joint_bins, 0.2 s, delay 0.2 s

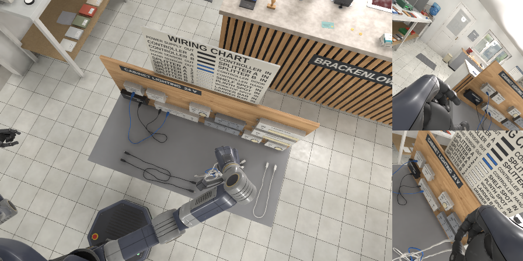R joints 45 103 -3 21 40 -107 -56, 557 -517 527, 0 0 -100, 88 47 0, 0, tips 17 38 107, 19 52 109, 7 45 63, -10 43 56, -22 42 51. L joints 91 31 -33 71 100 -94 2, 398 447 277, 34 -93 -14, -94 -34 0, 18, tips 15 -24 124, 15 -70 126, 6 -43 75, -10 -40 66, -22 -39 59. Torso joints 761. Base. Camera 372 -487 1402, 30 10 -95, 33 -94 0

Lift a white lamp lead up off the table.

128 128 128 128 128 128 128 0 128 128 128 128 128 128 128 128 128 128 128 128 128 128 128 128 128 128 129 128 128 128 48 128 128 128 128 128 128 128 128 128 128 128 128 128 128 128 128 128 128 128
